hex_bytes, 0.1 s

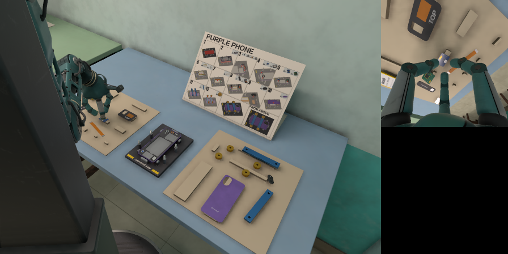R -304 674 781, 1 100 1, -55 2 -83, 27, tips 0 -22 153, 19 11 152, -19 11 152. Base. Camera 719, 4 68 73, 100 -6 0

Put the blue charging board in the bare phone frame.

7FF8028428057FA802D05800800800800800800800800800800800800
